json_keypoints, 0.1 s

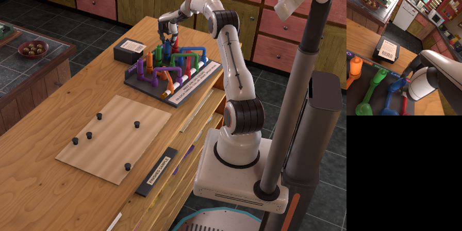R 498 -686 117, 1 -1 -100, 87 -49 1, 9, tips 13 44 176, 25 85 179, 10 64 99, -14 59 88, -31 58 79. Base. Camera 83 1125 1234, 15 -74 -65, -97 -23 5
{"arm": {"points": [497.0, -685.1, 237.2, 485.6, -679.3, 117.0, 510.7, -693.6, 117.4], "thumb": [12.7, 44.3, 175.5], "index": [25.2, 85.0, 178.5], "middle": [9.7, 63.9, 98.6], "ring": [-13.7, 58.9, 88.0], "little": [-30.6, 57.8, 79.4]}, "base": [0.0, 0.0, 0.000]}

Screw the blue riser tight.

{"arm": {"points": [497.4, -683.6, 238.1, 489.8, -679.7, 118.0, 507.2, -689.7, 118.3], "thumb": [22.7, 48.3, 174.5], "index": [23.5, 79.5, 176.3], "middle": [9.7, 63.8, 98.2], "little": [-31.1, 57.8, 79.6]}, "base": [0.0, 0.1, 0.000]}
